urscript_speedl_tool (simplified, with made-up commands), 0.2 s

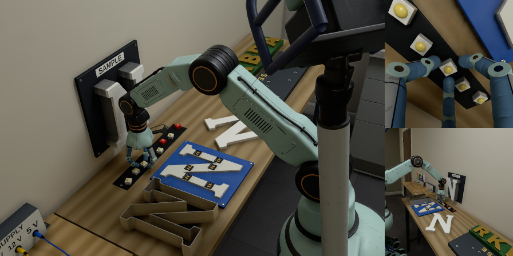R -219 927 1052, 0 100 0, -15 0 -99, 31, tips 0 -22 147, 21 12 147, -21 12 147. Base. Camera 1798, -3 60 80, 100 5 0

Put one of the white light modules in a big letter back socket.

speedl(in_tool([0.000, 0.000, 0.002, 0.00, 0.00, 0.00]), a=5)
rq_move(213)
set_thumb([0.000, 0.016, 0.000])
set_index([-0.011, -0.006, 0.000])
set_middle([0.011, -0.006, 0.000])
set_base([0.000, 0.000, 0.00])
